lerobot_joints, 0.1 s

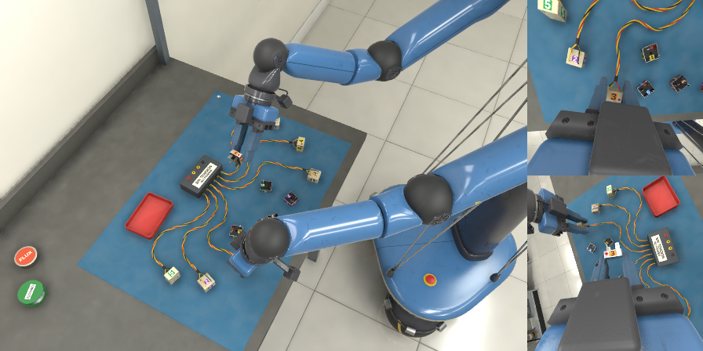R joints -16 52 64 25 -86 -21, 742 73 176, 34 54 -77, 70 -69 -17, 28. L joints 11 55 43 16 -87 -56, 761 279 50, 24 -24 -94, -72 -70 0, 29. Torso joints 619. Camera 760 696 1011, -6 -55 -83, -100 10 1
{"right_j1.pos": -16.1, "right_j2.pos": 52.4, "right_j3.pos": 64.4, "right_j4.pos": 25.0, "right_j5.pos": -85.8, "right_j6.pos": -21.0, "right_grip.pos": 30, "left_j1.pos": 10.6, "left_j2.pos": 55.2, "left_j3.pos": 42.6, "left_j4.pos": 16.4, "left_j5.pos": -86.6, "left_j6.pos": -55.6, "left_grip.pos": 31, "t1.pos": 619.1}

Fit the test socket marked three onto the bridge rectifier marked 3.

{"right_j1.pos": -16.1, "right_j2.pos": 52.4, "right_j3.pos": 64.4, "right_j4.pos": 25.0, "right_j5.pos": -85.8, "right_j6.pos": -21.0, "right_grip.pos": 0, "left_j1.pos": 9.7, "left_j2.pos": 55.5, "left_j3.pos": 47.4, "left_j4.pos": 17.3, "left_j5.pos": -90.5, "left_j6.pos": -51.7, "left_grip.pos": 0, "t1.pos": 619.1}
